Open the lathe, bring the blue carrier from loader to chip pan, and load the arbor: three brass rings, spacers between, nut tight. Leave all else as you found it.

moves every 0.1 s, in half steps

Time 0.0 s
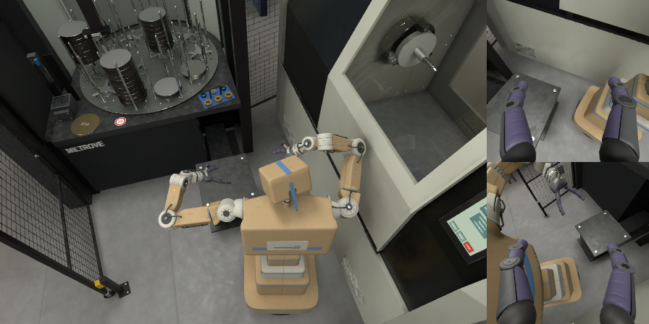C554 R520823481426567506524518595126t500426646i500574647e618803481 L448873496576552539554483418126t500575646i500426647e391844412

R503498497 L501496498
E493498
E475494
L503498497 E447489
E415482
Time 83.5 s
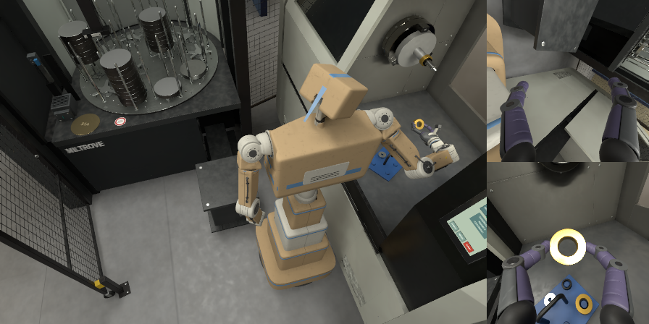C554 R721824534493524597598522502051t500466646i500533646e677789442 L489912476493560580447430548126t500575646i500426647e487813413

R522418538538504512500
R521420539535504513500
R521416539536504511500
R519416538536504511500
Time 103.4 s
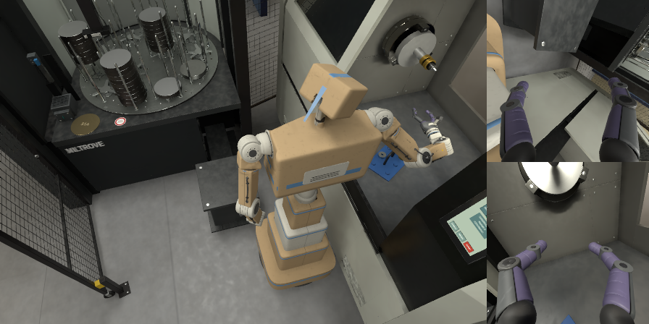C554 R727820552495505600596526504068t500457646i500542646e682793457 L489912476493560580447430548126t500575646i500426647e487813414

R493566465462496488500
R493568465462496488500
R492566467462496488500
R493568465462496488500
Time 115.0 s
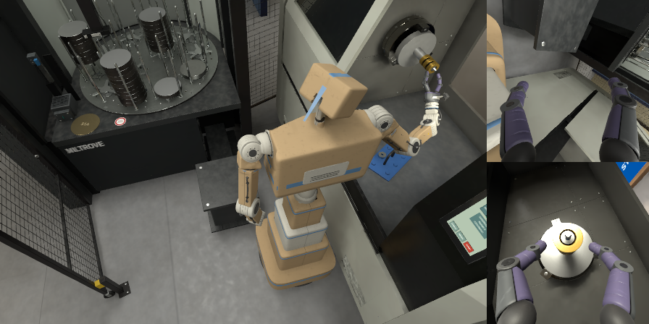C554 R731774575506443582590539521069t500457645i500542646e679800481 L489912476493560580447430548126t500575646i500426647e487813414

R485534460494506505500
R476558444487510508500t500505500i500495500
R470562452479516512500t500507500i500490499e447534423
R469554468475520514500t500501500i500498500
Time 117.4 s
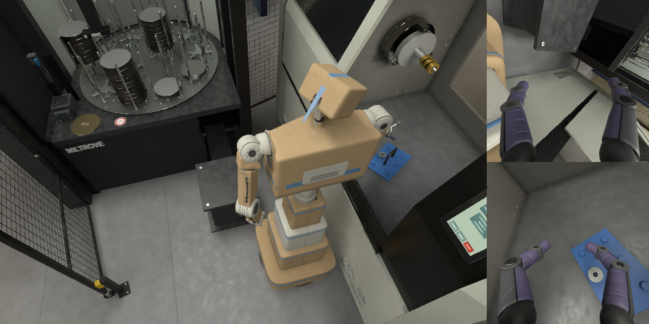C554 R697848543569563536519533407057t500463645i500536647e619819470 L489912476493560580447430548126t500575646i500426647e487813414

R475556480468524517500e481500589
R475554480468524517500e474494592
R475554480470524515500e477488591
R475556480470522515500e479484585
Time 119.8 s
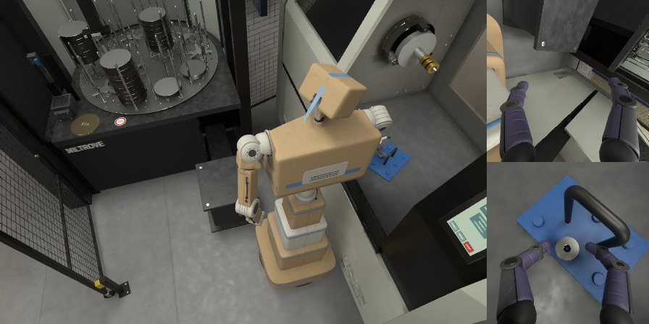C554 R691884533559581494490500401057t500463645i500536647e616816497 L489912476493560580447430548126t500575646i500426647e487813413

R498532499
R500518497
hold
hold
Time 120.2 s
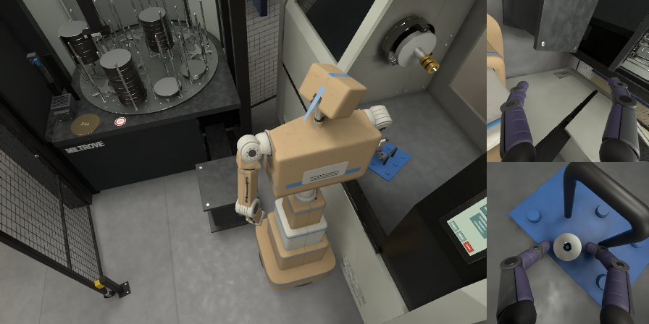C554 R691889533559581494490500401057t500463645i500536647e617816497 L489912476493560580447430548126t500575646i500426647e487813413

R500498500t500505501i500494500
Rt500512501i500488500
Rt500508501i500492500
Rt500509498i500486497
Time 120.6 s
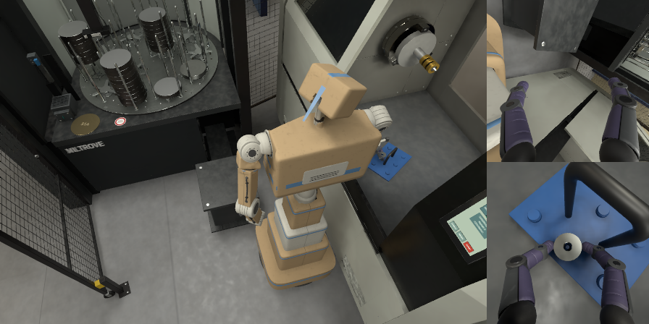C554 R691889533558581494490500401043t500470647i500530647e617816497 L489912476493560580447430548126t500575646i500426647e487813413

Rt500520492i500469488
Rt500532486i500454476
Rt500534484i500452473
Rt500534485i500451473
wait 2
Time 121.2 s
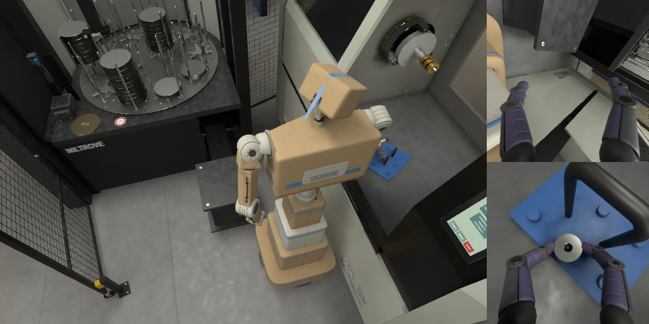C554 R691889533558581494490500401038t500473645i500528646e617817497 L489912476493560580447430548126t500575646i500426647e487813413

R498468499
R498438499
R500418500
R503408500502498497500
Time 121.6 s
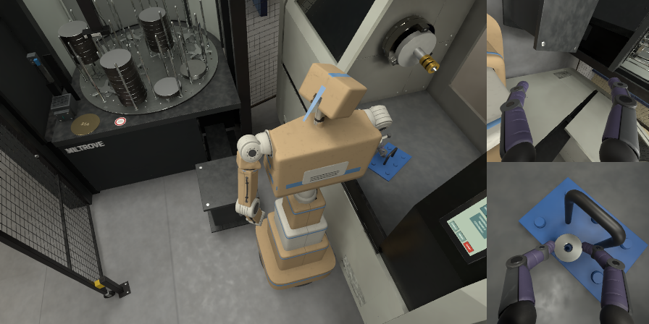C554 R691879533558581494490500401038t500473645i500528646e615816497 L489912476493560580447430548126t500575646i500426647e487813413

R509406501507492493500
R517412504514486488500e495506469
R524422507519482484500e513516440
R527432510523478482500e519518421
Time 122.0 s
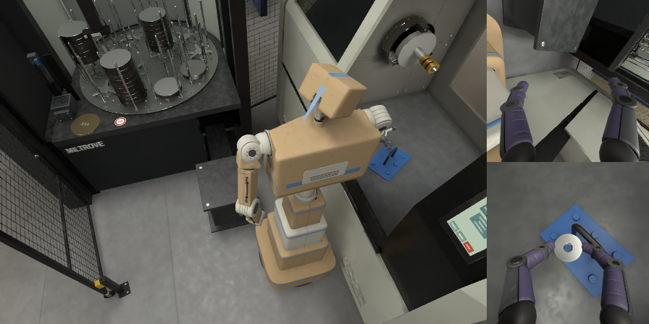C554 R693863535563577505497508400038t500473645i500528646e614817491 L489912476493560580447430548126t500575646i500426647e487813414

R527436510524476480500e517514414
R527438510527476480500e529508403
R527440510526476481500e546504393
R529440511526476481500e555494392
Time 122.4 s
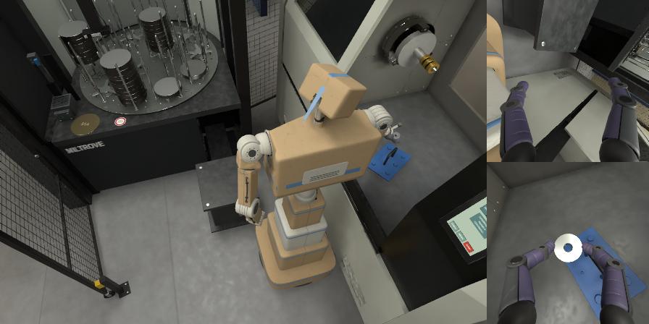C554 R699850538570565528516524404038t500473645i500528646e620819472 L489912476493560580447430548126t500575646i500426647e487813413

R528440512527476480500e556486397
R528438512527474480500e559478402
R528438512527474480500
R528440512526474481500e559470427
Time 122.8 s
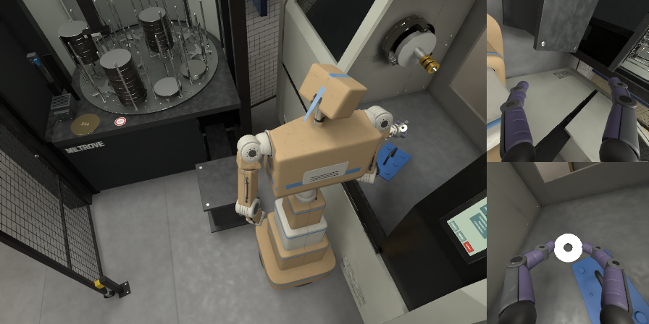C554 R706836541571546553538538416038t500473645i500528646e632816453 L489912476493560580447430548126t500575646i500426647e487813413

R530440514526474481500e560466437
R530438514526474481500
R530438514528474481500
R530440514527474482500
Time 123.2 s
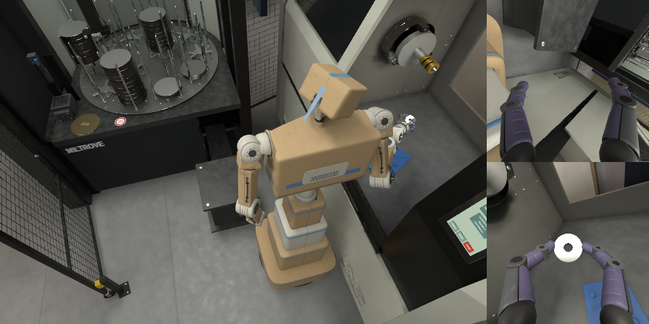C554 R711824544566528570556544430038t500473645i500528646e644809442 L489912476493560580447430548126t500575646i500426647e487813414

R530440514526474481500
R530440514526476481500
R528440515526476481500
R528438515527476480500
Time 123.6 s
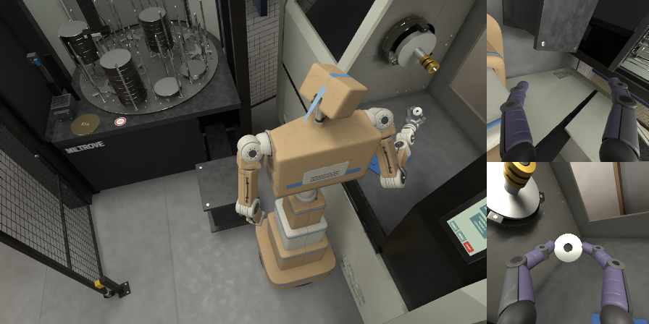C554 R718810548552503585574547453038t500473645i500528646e654804439 L489912476493560580447430548126t500575646i500426647e487813414

R530438514527476480500
R530440514524476480500
R528440515524476480500
R529438518526476481500
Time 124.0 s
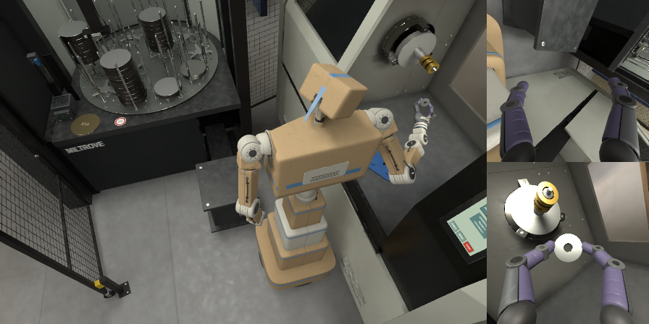C554 R724798551535481592587542475038t500473645i500528646e664801443 L489912476493560580447430548126t500575646i500426647e487813414

R529436518526476481500
R529436518526478481500
R527438517526478481500
R529438518524478480500e550490572
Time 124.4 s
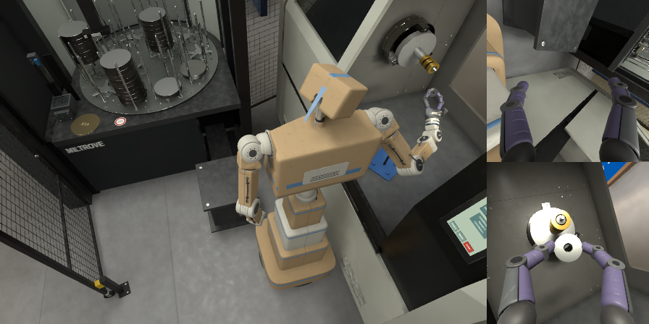C554 R730787554518462591594534495038t500473645i500528646e675798453 L489912476493560580447430548126t500575646i500426647e487813414

R528438520524476480500e550482582
R527438521524476483500e555470588
R517448534520480485500
R509456550516486487500
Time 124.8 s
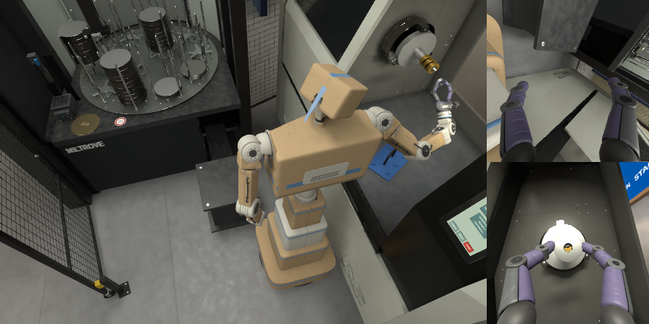C554 R736773559494445583597518519038t500473645i500528646e686793471 L489912476493560580447430548126t500575646i500426647e487813414

R495474555509494494500
R486484554504498498500
R488494531
R495494511
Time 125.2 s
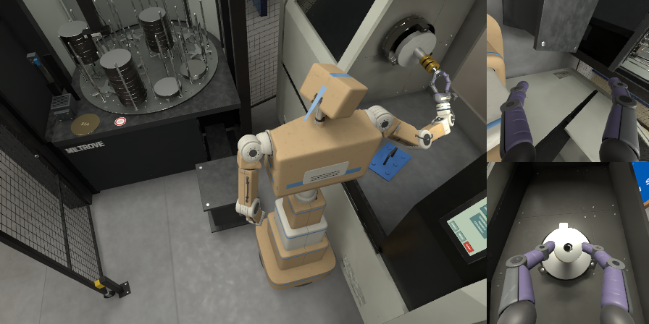C554 R735770569490441580596514522038t500473645i500528646e688790481 L489912476493560580447430548126t500575646i500426647e487813414

hold
hold
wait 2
R496496499
R494496501
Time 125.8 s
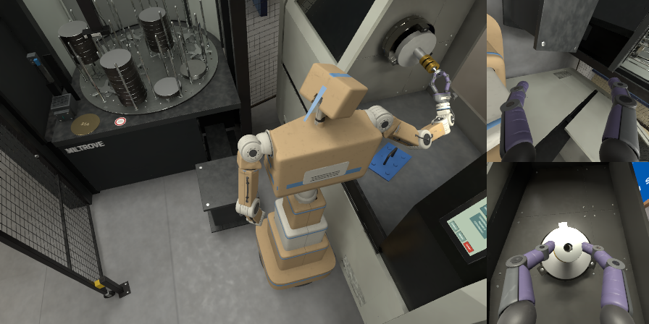C554 R735770569490441580596514522038t500473645i500528646e688790482 L489912476493560580447430548126t500575646i500426647e487813414

R493494510
R490490517
R489490522
R491494520
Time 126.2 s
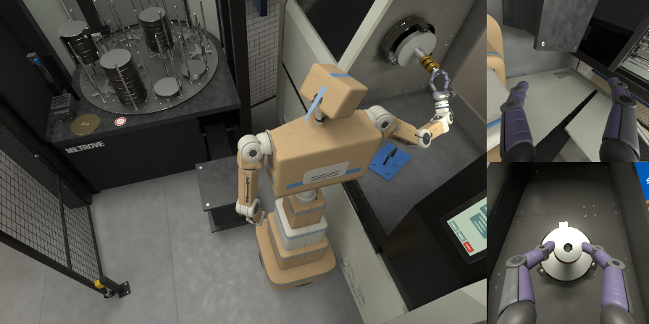C554 R734769573490441580596514522038t500473645i500528646e688790483 L489912476493560580447430548126t500575646i500426647e487813414

R493496517
R494496515
R495496511
R495496504
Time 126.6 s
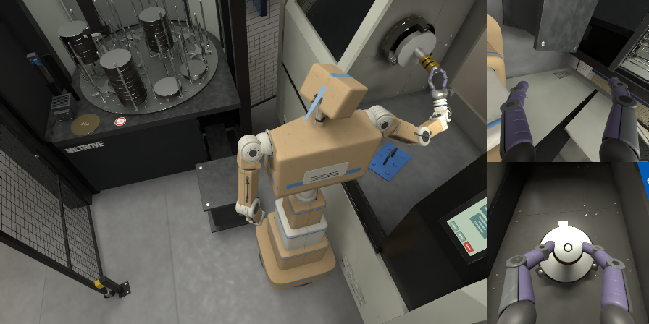C554 R733769575490441580596514522038t500473645i500528646e688790486 L489912476493560580447430548126t500575646i500426647e487813414

hold
hold
hold
R496498502t500518494i500472490
R496498499498498499500t500499500i500499500
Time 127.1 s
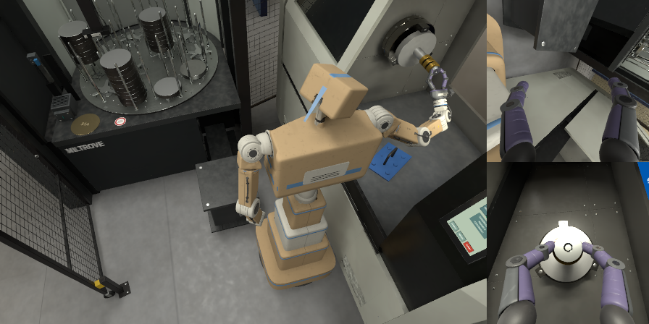C554 R733769575490441580596514522039t500472645i500528646e688790486 L489912476493560580447430548126t500575646i500426647e487813414

R496496499491498499500t500498500i500502500
R496496499483498496500t500496500i500503500
R497494498476496493500t500495500i500505500
R498494496470496494500t500494500i500505500
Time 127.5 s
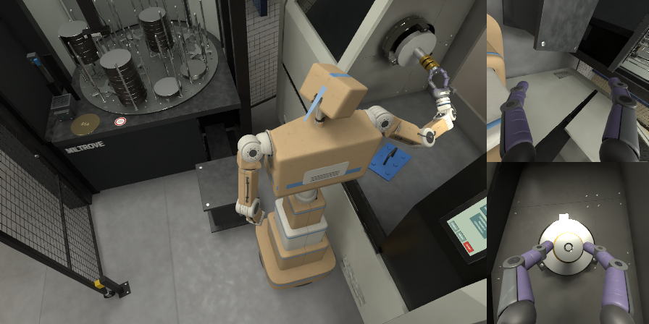C554 R733769575486453587596514523049t500467645i500533646e690787481 L489912476493560580447430548126t500575646i500426647e487813414

R500494497466496493500t500497501i500503500
R500494497467494491500
R500492497467494491500
R498492499467494491500
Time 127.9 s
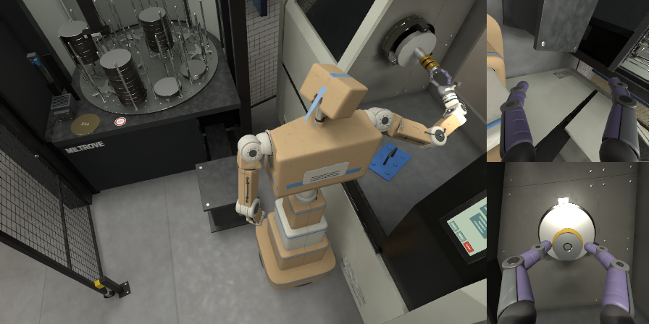C554 R734769575481476595596514523053t500465646i500535646e695777474 L489912476493560580447430548126t500575646i500426647e487813414

R496492499467494491500e521446491
R496494499469496492500e517452500
R498494499475498494500
R497494500482498487500
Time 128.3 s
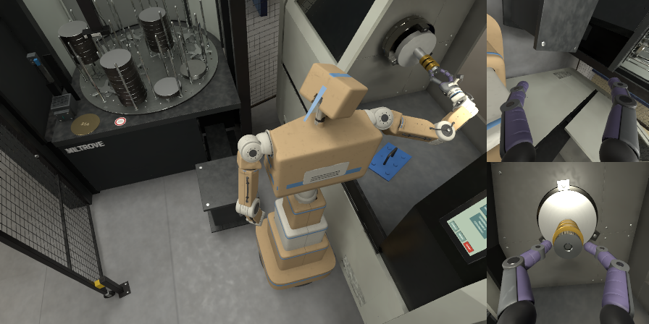C554 R734769575478497598597514522053t500465646i500535646e699767472 L489912476493560580447430548126t500575646i500426647e487813414

R497496500499498453500e507476507
R497496500515500413500
R497494500525500393500e501496498
R496496499527500389500
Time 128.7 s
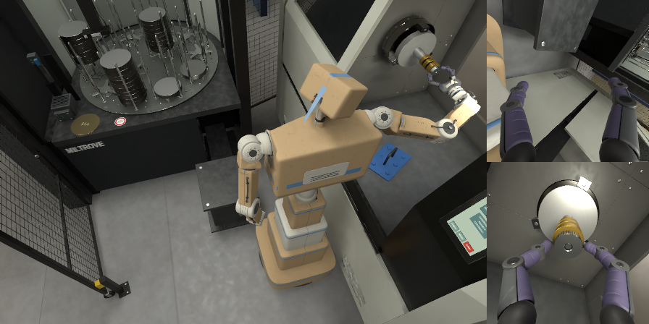C554 R734769575477501597586453520053t500465646i500535646e700764472 L489912476493560580447430548126t500575646i500426647e487813413

R496496499528500388500e500502500
R496498499525500388500e499502504
R497496500525500388500
R497496500527500386500e502498501
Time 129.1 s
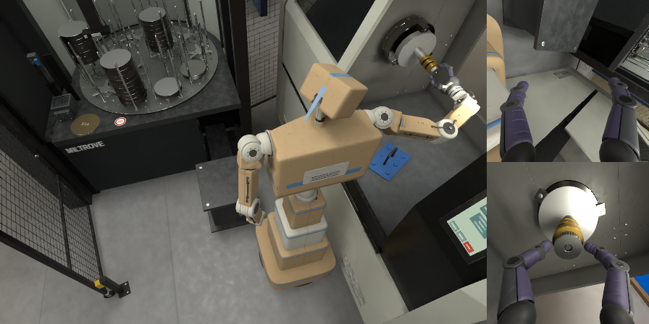C554 R733769575478501597523403506053t500465646i500535646e700764471 L489912476493560580447430548126t500575646i500426647e487813414

R497498498527500386500
R498498499527500389500e500500503
R496498499527500389500e501504506
R494496501527500386500e501504506
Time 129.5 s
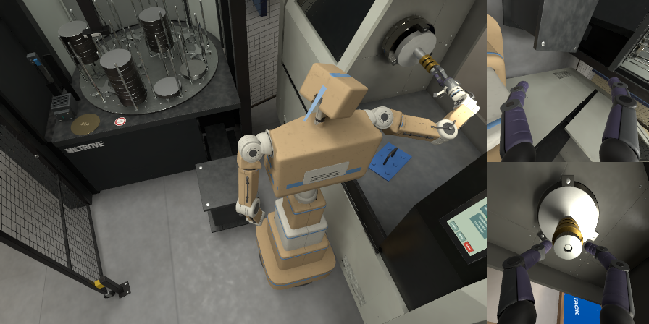C554 R734769575478500598455411489053t500465646i500535646e700765471 L489912476493560580447430548126t500575646i500426647e487813414

R497496500527500386500
R497496500527500386500e502496501
R496498499527500386500e500500503
R497496498525500388500e500500503
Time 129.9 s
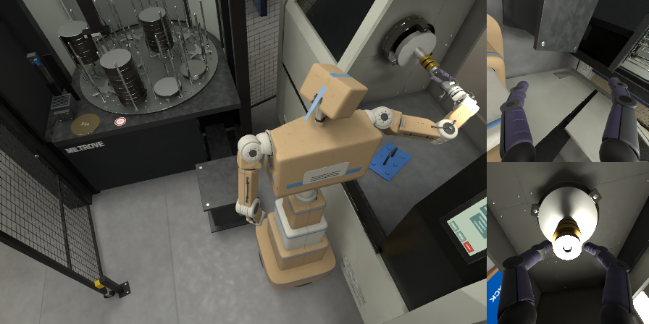C554 R733769575477500597404485478053t500465646i500535646e700765471 L489912476493560580447430548126t500575646i500426647e487813414

R498496499527500386500
R497496500527500386500e500498503
R496498499528500388500
R497496500527500389500e499500504
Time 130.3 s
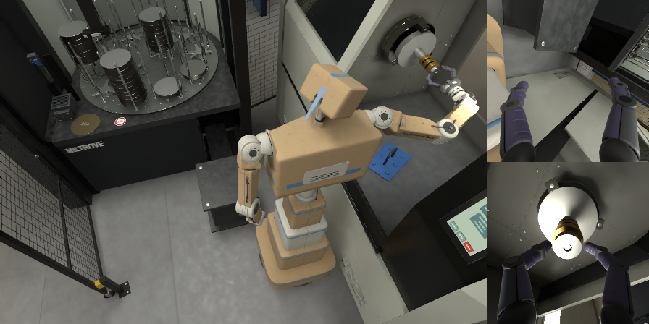C554 R733769575477500597425563483053t500465646i500535646e700764471 L489912476493560580447430548126t500575646i500426647e487813413

R497498500527500389500e499498504
R497496500527500386500e498500506
R496498499527500386500e499500504
R496494499528500385500
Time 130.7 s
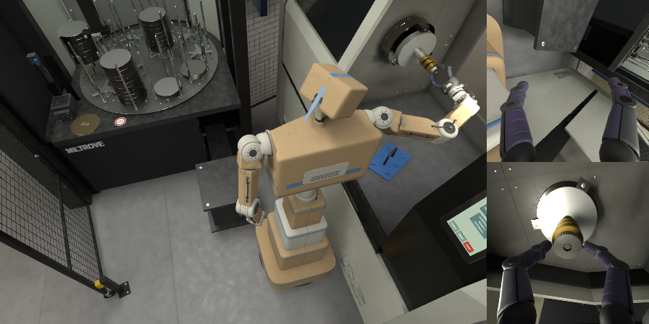C554 R734769575477500597496600499053t500465646i500535646e700764471 L489912476493560580447430548126t500575646i500426647e487813414

R497496500527500389500
R497498500524500397500e501490496
R496498499516500436500
R496496499507500476500
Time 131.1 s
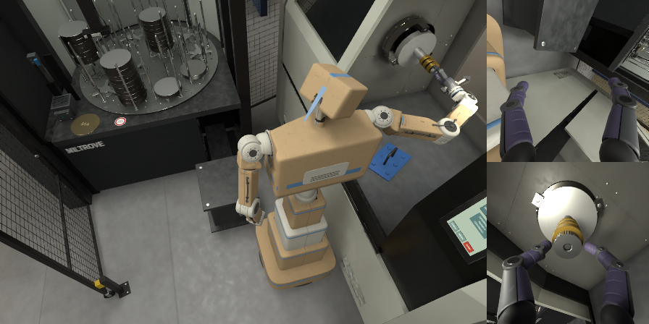C554 R734769575477500597553584513053t500465646i500535646e700762470 L489912476493560580447430548126t500575646i500426647e487813414

hold
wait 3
R496496499
R494496501
hold
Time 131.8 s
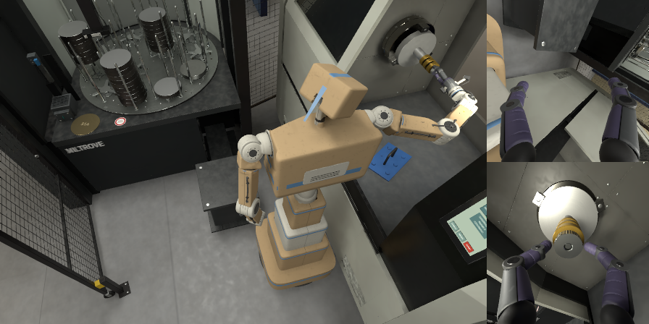C554 R733769575477500597553584513053t500465646i500535646e700762470 L489912476493560580447430548126t500575646i500426647e487813414

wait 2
R498496499
R500496497500502500500t500505500i500495500
R498496499
Rt500505500
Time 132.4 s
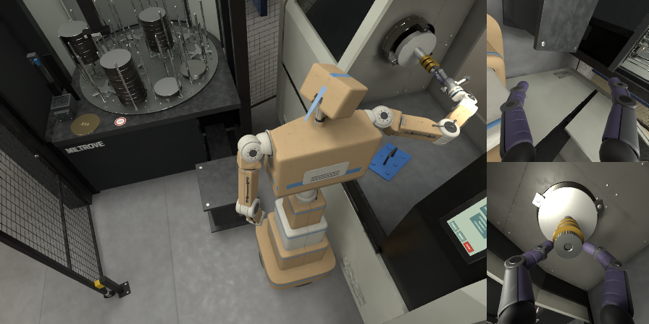C554 R733769575478500597553584512045t500469646i500531646e700762469 L489912476493560580447430548126t500575646i500426647e487813414

Rt500505500i500495500
hold
Rt500507498i500490498
Rt500520493i500471490
Rt500532486i500455478
R497498500498500506500t500534484i500452474
R498498499489500544500t500535484i500452474
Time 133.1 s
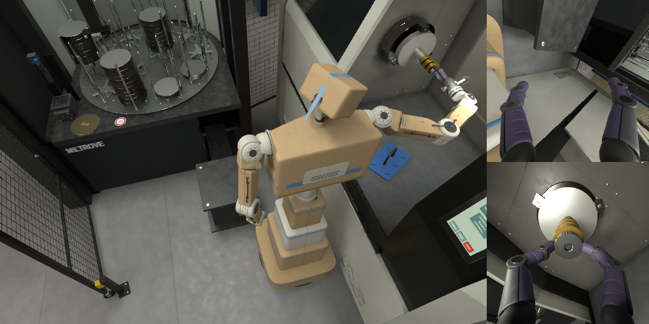C554 R733769575478500597552585512039t500473646i500528646e700762469 L489912476493560580447430548126t500575646i500426647e487813414

R498498499479500585500t500533485i500454476e500514517
R498498499474500609500
R497498500473500614500t500532486i500455478
R497498500472500612500i500456478
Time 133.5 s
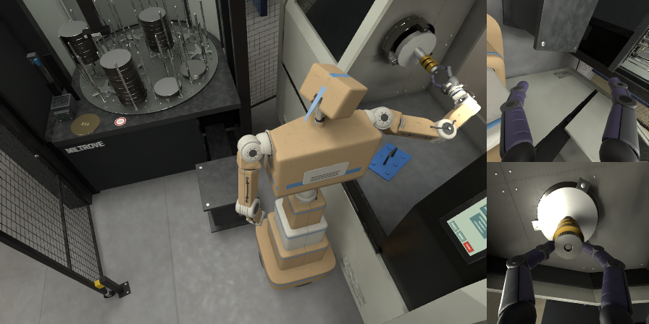C554 R734769575478500597474596494039t500473646i500528646e700765473 L489912476493560580447430548126t500575646i500426647e487813413

R497498500473500611500t500531487
R497498500473500611500i500457479
R497498500473498614500
R496498499472498612500
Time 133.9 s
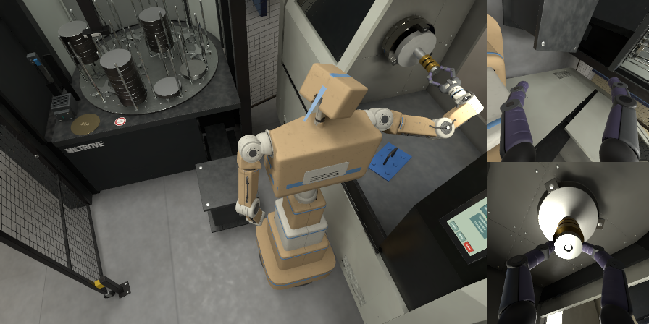C554 R734769575477500597418554481039t500473646i500528646e700766477 L489912476493560580447430548126t500575646i500426647e487813413

R496498499473500611500
R496498499473500611500
R496498499474500609500
R494498501473500611500
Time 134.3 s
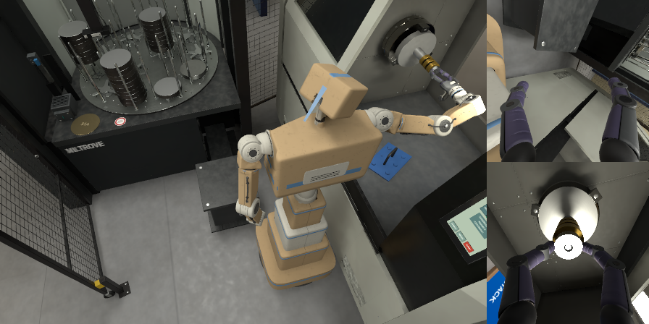C554 R734769575477500597409464479039t500473646i500528646e700766482 L489912476493560580447430548126t500575646i500426647e487813414

R494498501472500612500t500530488i500458480e500496510
R494496501474500609500e502498501
R493496500473500614500e501500498
R494496501473500611500e501498498
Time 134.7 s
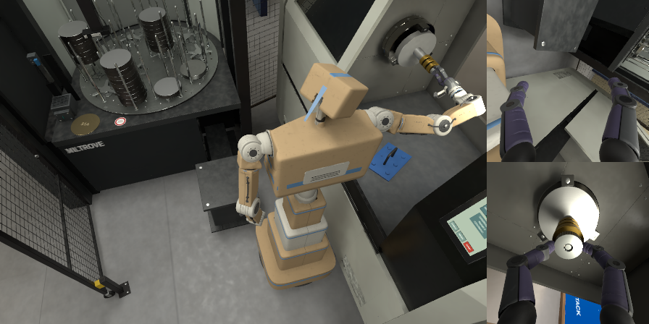C554 R734769575477500597466406492039t500473646i500528646e699766483 L489912476493560580447430548126t500575646i500426647e487813414

R494496501473500611500e502498501
R494496501474500609500e500498503
R494496501476500610500e502498504
R494494501475500612500e502498501
